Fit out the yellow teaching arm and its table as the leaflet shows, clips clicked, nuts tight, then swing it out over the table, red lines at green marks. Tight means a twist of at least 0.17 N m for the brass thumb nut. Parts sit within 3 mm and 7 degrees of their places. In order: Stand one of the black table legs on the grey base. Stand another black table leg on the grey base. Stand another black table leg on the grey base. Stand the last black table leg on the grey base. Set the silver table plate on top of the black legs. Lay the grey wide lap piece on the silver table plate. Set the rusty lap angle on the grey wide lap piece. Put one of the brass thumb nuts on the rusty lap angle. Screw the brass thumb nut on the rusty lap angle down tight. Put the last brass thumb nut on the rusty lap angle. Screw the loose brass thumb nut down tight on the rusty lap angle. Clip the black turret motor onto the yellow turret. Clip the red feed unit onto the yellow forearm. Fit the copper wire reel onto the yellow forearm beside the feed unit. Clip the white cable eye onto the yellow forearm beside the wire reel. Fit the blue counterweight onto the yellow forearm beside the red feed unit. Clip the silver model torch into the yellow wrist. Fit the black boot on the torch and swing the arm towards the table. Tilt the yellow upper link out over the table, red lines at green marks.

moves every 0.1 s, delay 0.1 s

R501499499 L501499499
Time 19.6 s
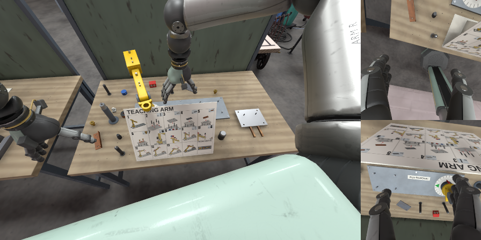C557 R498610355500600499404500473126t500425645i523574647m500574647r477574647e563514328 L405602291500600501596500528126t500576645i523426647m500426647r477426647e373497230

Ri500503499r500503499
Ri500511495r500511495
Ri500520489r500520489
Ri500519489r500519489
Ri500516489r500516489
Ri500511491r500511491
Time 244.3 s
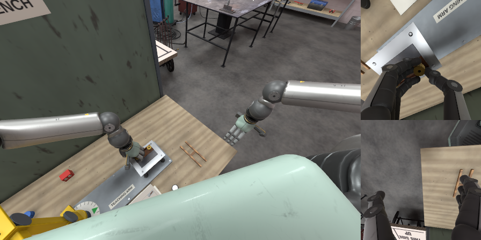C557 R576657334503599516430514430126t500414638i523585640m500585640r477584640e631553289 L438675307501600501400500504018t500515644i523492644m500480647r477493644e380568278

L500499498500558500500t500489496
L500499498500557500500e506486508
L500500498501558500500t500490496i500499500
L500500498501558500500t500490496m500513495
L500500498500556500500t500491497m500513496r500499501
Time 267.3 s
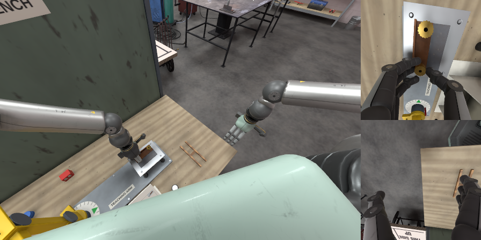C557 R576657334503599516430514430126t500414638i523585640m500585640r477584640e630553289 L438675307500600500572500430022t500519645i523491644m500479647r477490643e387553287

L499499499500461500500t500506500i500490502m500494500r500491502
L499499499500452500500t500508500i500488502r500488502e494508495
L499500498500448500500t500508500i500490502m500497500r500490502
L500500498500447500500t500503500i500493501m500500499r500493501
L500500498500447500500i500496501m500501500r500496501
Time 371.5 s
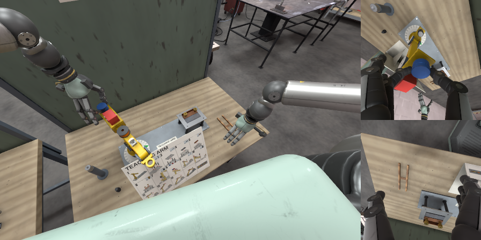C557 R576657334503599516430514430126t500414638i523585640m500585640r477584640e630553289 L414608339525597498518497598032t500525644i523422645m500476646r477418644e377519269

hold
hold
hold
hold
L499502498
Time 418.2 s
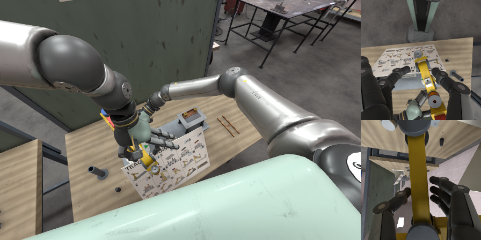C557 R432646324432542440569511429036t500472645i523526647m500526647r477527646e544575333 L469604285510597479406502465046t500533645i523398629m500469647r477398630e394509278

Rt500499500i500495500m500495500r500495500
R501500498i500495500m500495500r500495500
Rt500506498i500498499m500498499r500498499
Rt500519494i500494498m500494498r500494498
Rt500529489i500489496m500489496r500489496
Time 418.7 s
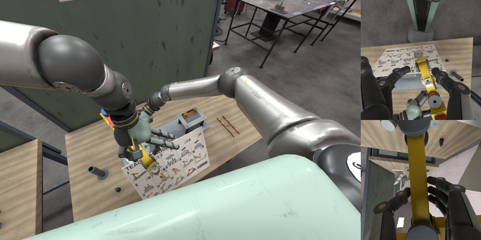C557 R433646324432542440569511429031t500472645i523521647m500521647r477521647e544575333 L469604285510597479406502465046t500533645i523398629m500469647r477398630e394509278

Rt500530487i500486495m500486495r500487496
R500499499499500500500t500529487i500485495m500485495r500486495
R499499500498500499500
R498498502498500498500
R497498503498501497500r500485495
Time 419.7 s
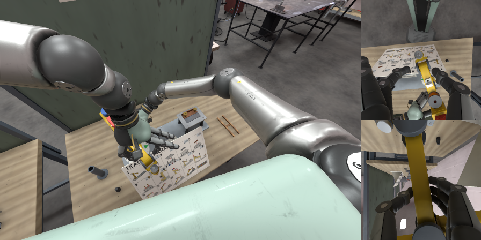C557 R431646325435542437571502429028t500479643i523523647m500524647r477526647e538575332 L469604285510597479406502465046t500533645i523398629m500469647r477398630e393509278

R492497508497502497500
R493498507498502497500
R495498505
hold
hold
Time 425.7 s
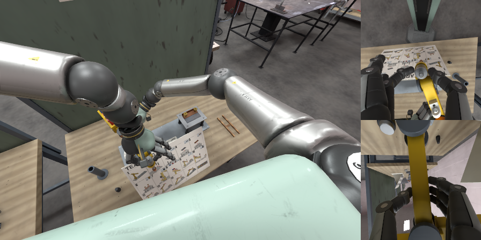C557 R429646327436542436570497429028t500477644i523522647m500522647r477523646e534575331 L471614283510597479406502465032t500526644i523418643m500477646r477418643e396515282

L500470499i500489492r500490492
L500476499i500492493
L500486499i500495495m500499500r500496497
Li500497497r500497497
Li500498498
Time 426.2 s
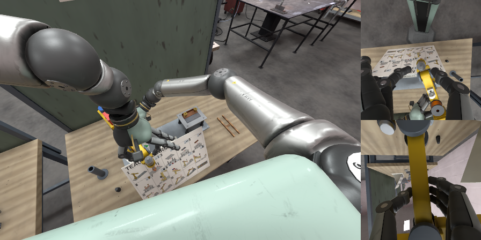C557 R429646328436542436570497429028t500477644i523522647m500522647r477523646e534575331 L471601283510597479406502465042t500531645i523400631m500472646r477404635e394507277

Li500499500r500496497
Li500499500
Lr500496497
L501500499r500496496
L501500500r500496496
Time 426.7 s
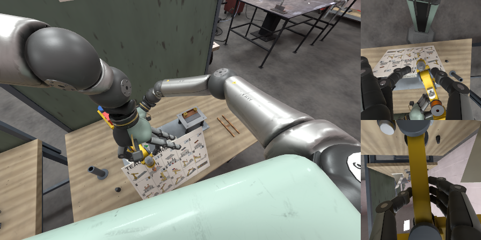C557 R429646327436542436570497429028t500477644i523522647m500522647r477523646e534575331 L471601283510597479406502465042t500531645i523397629m500471646r477401633e394507276

hold
hold
hold
L497494505500500495500t500498500m500502500
L492490511500499489500t500493498i500501501m500509498r500503502
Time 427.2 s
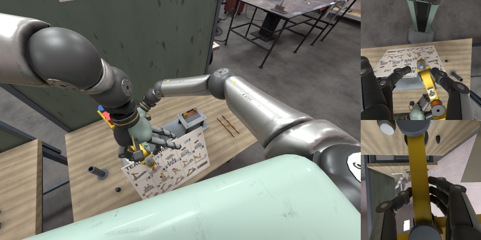C557 R429646327436542436570497429028t500477644i523522647m500522647r477523646e534575331 L471601283510597479406502465042t500531645i523397629m500471646r477398629e395507277

L485495514499497480500t500497499i500500499m500503499r500500501
L480503514499495473500t500499500m500499501
L477508511502495470500t500502500m500496501r500498499e442550450
L475511508506496469500t500502501i500498498e448551440
L473514501511498472500i500498498e460547435
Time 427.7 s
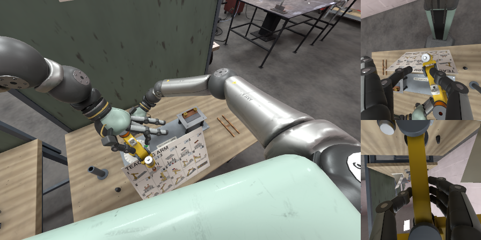C557 R429646327436542436570496429028t500477645i523522647m500522647r477523646e534575331 L463600291549585480417538460036t500528645i523401632m500474646r477397629e368525258

L471517496516500475500
L471519492522503479500
L471522489526506484500i500498498
L472524486528509490500i500495496
L473525484529510496500
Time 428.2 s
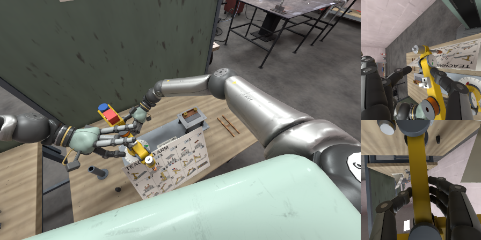C557 R429646328436542436570497428028t500477645i523522647m500522647r477523646e535575332 L448610290581558501442580485039t500529645i523403634m500473646r477397629e353547222

L475527484529512500500i500494494
L476529484529515503500i500497497
L478530485527517506500i500497497
L479531485525518508500
L479534485524520510500
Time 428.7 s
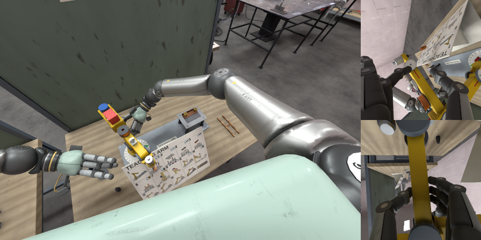C557 R429646328436542436570497428028t500477645i523522647m500522647r477523646e535575332 L434625282583555510447574542039t500530645i523400632m500473646r477397629e354554206

L481535487522520511500
L482537488520521512500
L482540488519523513500
L483542490518523514500
L484544492516523515500
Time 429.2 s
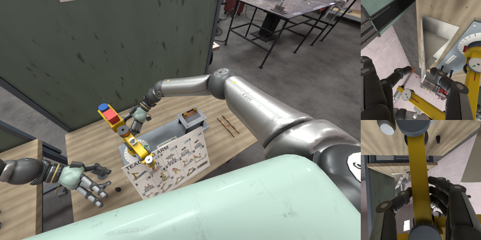C557 R429646328436542436570497428028t500477645i523522647m500522647r477523646e535575332 L422646275574568503462538584039t500529645i523400631m500473646r477397629e354555209

L485547493515523516500
L485551494514524517500e501514527
L487554495512522516500e502518528
L489552497509519513500
L491546500506513509500
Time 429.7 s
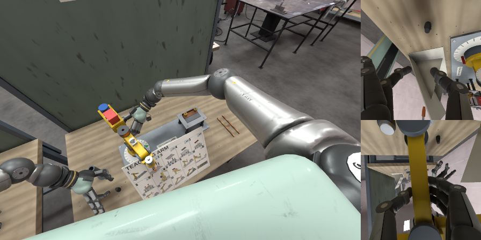C557 R429646328436542436570497428028t500477645i523522647m500522647r477523646e535575332 L413674271551586496497506600039t500529645i523399631m500473646r477397629e354561222

L494539500504507505500
L496530500502503503500
L498520500e504514505
L500510499
hold
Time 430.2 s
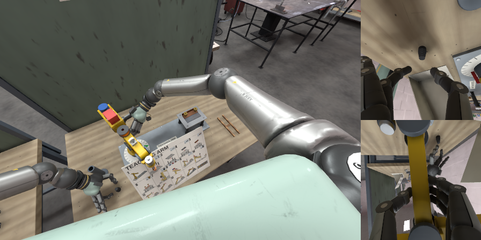C557 R429646328436542436570496428028t500477645i523522647m500522647r477523646e535574331 L409694271543590495511500599039t500529645i523399631m500473646r477397629e356570232

hold
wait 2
Rt500525489m500482493 L501499500
L501499501
hold
hold
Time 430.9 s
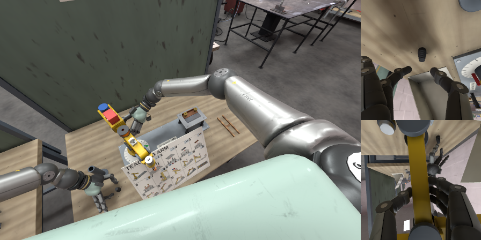C557 R429646328436542436570496428028t500477645i523522647m500522646r477523646e535575331 L409695272543590496511500599039t500529645i523399631m500473646r477397629e357571232

hold
hold
L501499499
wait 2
L501507499
L501515499501500501500t500497500i500498498m500501500
L501519500t500494500m500505500
L501519499t500491500m500508500
L501518499t500489500m500510500
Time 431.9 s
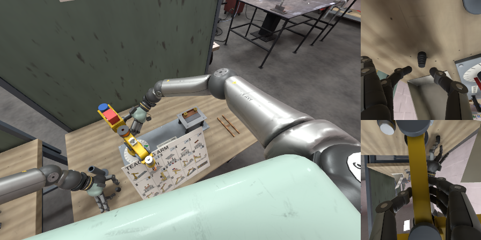C557 R429646328436542436570497428028t500477645i523522647m500522646r477523646e535575331 L409701272542591496511499599036t500527645i523400631m500474646r477397629e358574234

L501516499t500489500m500511500
L500509500t500495498m500506498r500501501
L500502500t500487495i500500499m500518493r500503503
Lt500478489i500502502m500533482r500505505
Lt500473485i500505504m500540475r500508506
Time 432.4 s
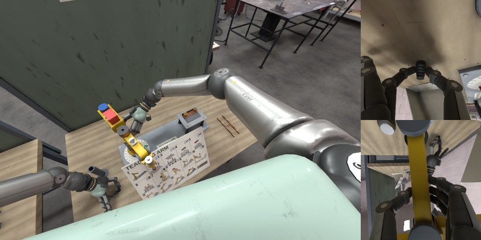C557 R429646328436542436570497428028t500477645i523522647m500522646r477523646e534575331 L409707272542591496511499599016t500517645i523401632m500483646r477398630e359578237

Li500505504m500539476r500508506
L500499499t500473486i500506504r500506504
L500495499r500502502
L500490500i500504503
L501483500i500506503r500499499
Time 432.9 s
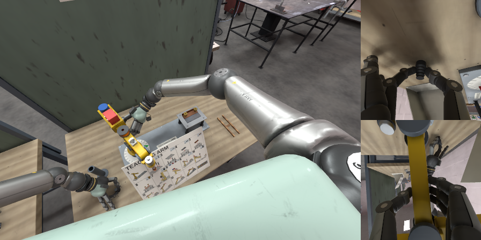C557 R429646328436542436570496428028t500477645i523522647m500522646r477523646e535575331 L409706271542591496511499599014t500516644i523410639m500484646r477412641e359578236

L501479500
L501479500i500503501r500502501
L501482499t500474487i500505502r500504502
L501490499i500506503r500504502
L501496500i500506503r500504502
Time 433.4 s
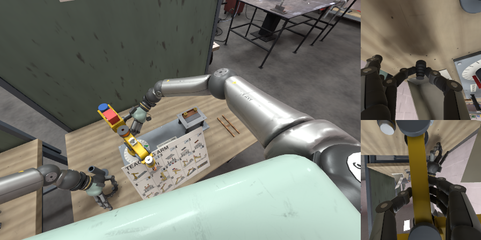C557 R429646328436542436570497428028t500477645i523522647m500522646r477523646e535575331 L409697271542591496511499599014t500516644i523416642m500484646r477413641e357572232

Lr500504502
hold
L501497499r500504502
L503485499499501499500
L506471499499503498500
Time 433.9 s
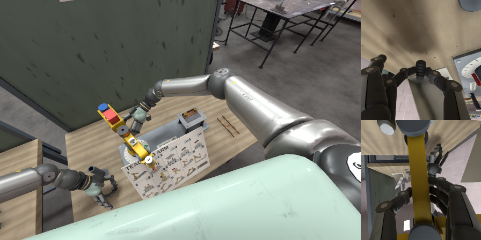C557 R429646328436542436570496428028t500477645i523522647m500522646r477523646e535575331 L410695271542591496511499599014t500516644i523422645m500484646r477419644e357572232

L511459500498505494500
L515450500497507490500e496480497
L518445501497509489500
L519443503497511489500
L519444504497513490500
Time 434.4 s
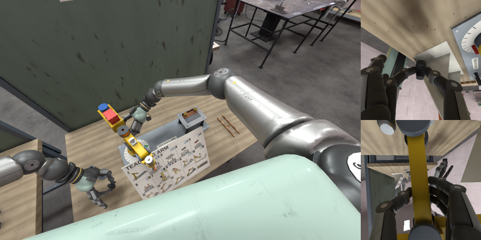C557 R429646328436542436570496428028t500477645i523522647m500522646r477523646e535575331 L417669272553584487523501597014t500516644i523422645m500484646r477421645e354562228

L520445505499514492500
L522446506500514494500
L525446507501515496500
L528448508502515498500e504481527
L530449509503514501500
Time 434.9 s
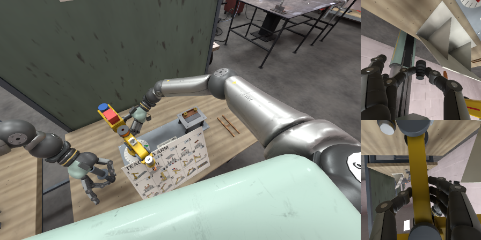C557 R429646328436542436570496428028t500477645i523522647m500522646r477523646e535575331 L429639275556578472547497588014t500516644i523422645m500484646r477421645e355555232

L533451510503512503500
L537452510503511505500
L540455510503510507500
L542458510504508507500
L543463509503506507500e529468545
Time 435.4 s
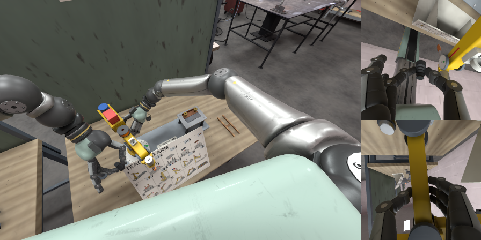C557 R429646328436542436570496428028t500477645i523522647m500522646r477523646e535575331 L448614280542585467565497576014t500516644i523422645m500484646r477421645e361542252

Rt500525490i500482493m500482494r500481493 L542468508503505508500e534469545
L538475507503504507500e534476539
L532482506502503504500e530482529
L523489504501502502500e521490520
L515495502e513497513
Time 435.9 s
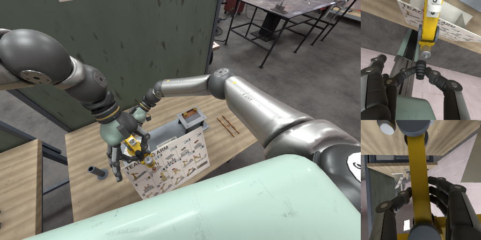C557 R429646327436542436570497428028t500476645i523521646m500522646r477523646e534575331 L467600284528591469571502570014t500516644i523422645m500484646r477421645e377527273

L508499500
Lm500540475r500501500
hold
hold
L500499499
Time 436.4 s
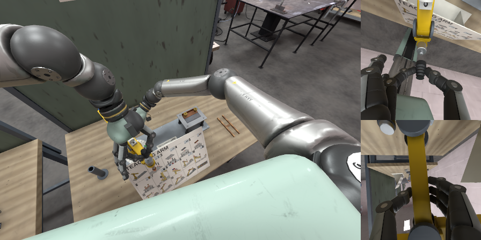C557 R429646328436542436570497428028t500476645i523521646m500522646r477523646e534575331 L470600284528591469571502570014t500516644i523422645m500484646r477422645e381527276

hold
hold
L499500499
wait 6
L500507499
L500514499500500501500
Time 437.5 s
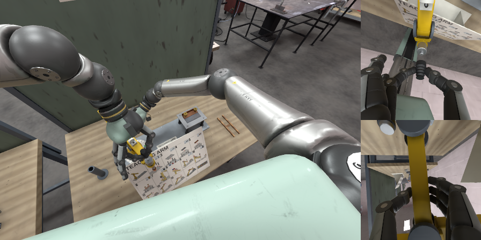C557 R429646328436542436570497428028t500477645i523521646m500522646r477523646e534575331 L470600284528591469571502570014t500516644i523422645m500484646r477422645e381527276

L500514499
L500510499
L500507499
L501505498
L502504498
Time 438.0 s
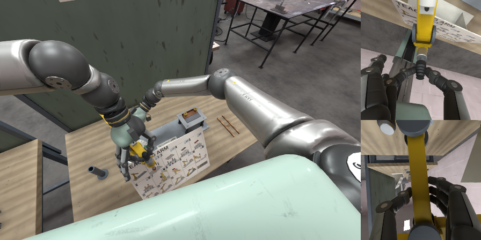C557 R429646327436542436570497428028t500477645i523521646m500522646r477523646e534575331 L470606285527591468571503570014t500516644i523422645m500484646r477422645e381530278

L502504498
L501504498
L500503499
hold
hold
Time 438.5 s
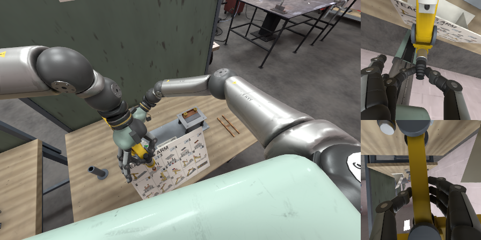C557 R429646328436542436570497428028t500476645i523521646m500522646r477523646e534575331 L470608284527591468572503570014t500516644i523422645m500484646r477422645e382531278

L500500499
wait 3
L500501499
L500504499
R499499500 L500505499
R498499501 L500506499
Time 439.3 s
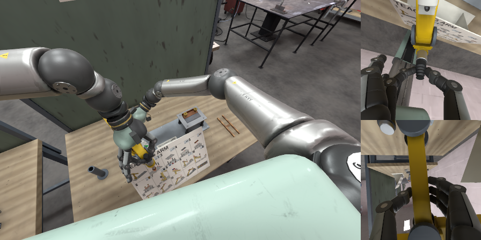C557 R429646328436542436570497428028t500476645i523521646m500522646r477522646e534575331 L470609284527591469571503570014t500516644i523422645m500484646r477422645e382532279

L500507499
R497499502 L500509499
hold
L498507500t500474486m500539476r500501500
hold
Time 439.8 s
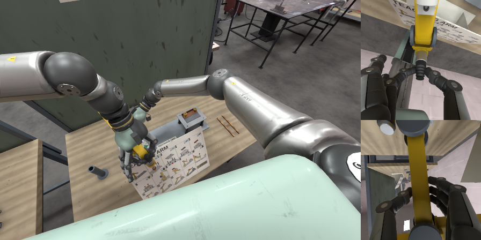C557 R428646328436542436570497428028t500477645i523522646m500522646r477523646e533575332 L470611285528591469572502570014t500516644i523422645m500484645r477422645e381533280

hold
R498499502 L498504499
R499499501 L498501499
L498498500
R499499500 L498496500
L498495499
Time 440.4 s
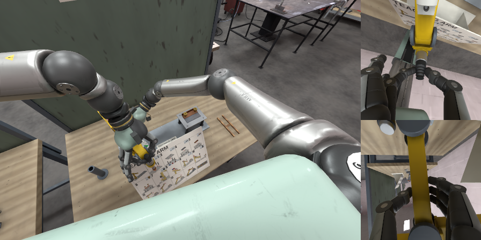C557 R429646328436542436570497428028t500477645i523522646m500522646r477523646e534575331 L470610285527591468572503570013t500515643i523422645m500484646r477423645e382533279

L499494499
L500494499
hold
L500497498
hold
